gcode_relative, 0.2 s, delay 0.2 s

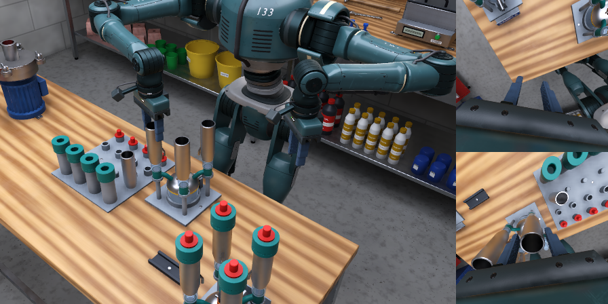R 451 -64 255, 0 0 -100, -28 -96 0, 52. L 357 322 306, 0 0 -100, -62 -79 0, 38. Base. Camera 1140 658 949, -65 -45 -61, -59 81 4

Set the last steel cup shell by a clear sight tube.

T1 G91 G1 X-0.1 Y-1.5 Z23.3
